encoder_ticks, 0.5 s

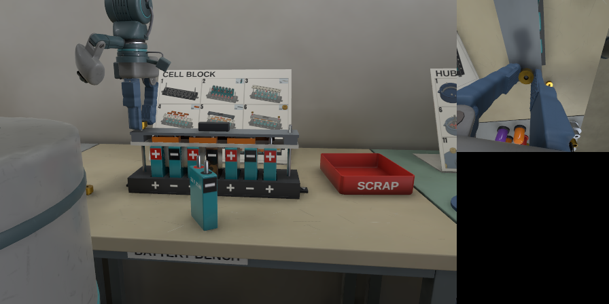R joints 20 33 118 1 29 -74, 475 -162 952, 0 1 -100, -80 60 0, 24. Torso joints 264. Base. Camera -311 -275 1079, 96 -11 -25, -12 -99 -1
2279,2419,3394,2058,2377,1201,24,264,0,0,2048

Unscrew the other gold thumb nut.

2296,2421,3388,2051,2379,427,0,264,0,0,2048
